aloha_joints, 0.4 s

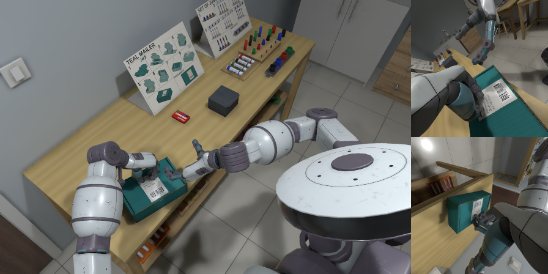R joints 69 49 -60 140 19 -72 -42, 620 -95 976, 89 -25 -38, 7 90 -42, 119, tips 21 -13 152, 34 130 154, 9 131 154. L joints 79 29 -54 89 88 -82 -56, 705 21 875, 1 0 -100, 22 98 1, 19, tips 16 -38 153, 30 -77 155, 6 -76 155. Torso joints 455. Base. Camera 141 341 1920, 40 -47 -79, -74 -67 2
[1.383, 0.513, -0.951, 1.558, 1.534, -1.425, -0.969, 0.16, 0.016, -0.038, 0.153, 0.030, -0.077, 0.155, 0.006, -0.076, 0.155, 1.196, 0.850, -1.051, 2.436, 0.331, -1.261, -0.735, 1.00, 0.021, -0.013, 0.152, 0.034, 0.130, 0.154, 0.009, 0.131, 0.154, 0.455, 0.000, 0.000, 0.000]

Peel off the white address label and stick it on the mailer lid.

[1.317, 0.582, -0.939, 1.697, 1.528, -1.401, -0.918, 0.18, 0.023, -0.035, 0.153, 0.030, -0.076, 0.155, 0.006, -0.076, 0.155, 1.247, 1.058, -0.821, 2.304, 0.975, -1.124, -0.657, 1.00, 0.021, -0.013, 0.152, 0.034, 0.129, 0.154, 0.009, 0.131, 0.154, 0.454, 0.000, 0.000, 0.000]
